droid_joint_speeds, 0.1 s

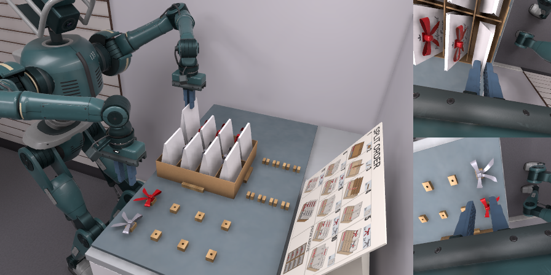R joints 118 38 -119 82 -67 83 -61, 528 -243 188, -1 0 -100, -99 -13 1, 24. L joints 123 36 -116 98 -65 82 -29, 465 166 211, 1 0 -100, -99 -13 -1, 8. Torso joints 337. Base. Camera 1053 -726 778, -42 72 -55, 86 51 1

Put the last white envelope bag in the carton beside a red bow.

[0.00, 0.00, 0.00, 0.00, 0.00, 0.00, 0.00, 0.78, -0.25, -0.01, -0.11, 0.10, -0.21, -0.25, 0.14, 0.94, 0.000, 0.000, 0.000, 0.00]
